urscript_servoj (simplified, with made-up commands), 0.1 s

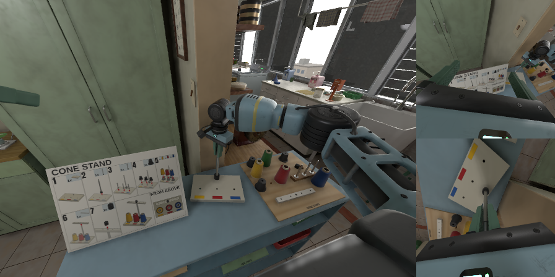R joints 109 30 -101 73 98 -84 103, 569 -210 192, 0 0 -100, 87 48 0, 11. L joints 16 130 28 124 -69 36 31, 435 233 534, 78 -34 -53, -43 -90 -5, 110. Torso joints 498. Base. Head -17 34. Camera 124 -26 601, 79 -24 -56, -29 -96 0
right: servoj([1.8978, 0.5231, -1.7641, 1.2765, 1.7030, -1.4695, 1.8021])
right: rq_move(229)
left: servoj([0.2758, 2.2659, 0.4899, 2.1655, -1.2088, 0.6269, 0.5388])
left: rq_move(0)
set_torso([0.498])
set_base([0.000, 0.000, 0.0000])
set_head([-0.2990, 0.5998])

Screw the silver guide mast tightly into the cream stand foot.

right: servoj([1.8970, 0.5189, -1.7661, 1.2636, 1.7069, -1.4696, 2.2554])
right: rq_move(236)
left: servoj([0.2706, 2.2675, 0.4885, 2.1647, -1.2106, 0.6238, 0.5391])
set_base([0.000, 0.000, -0.0003])
set_head([-0.2972, 0.5998])
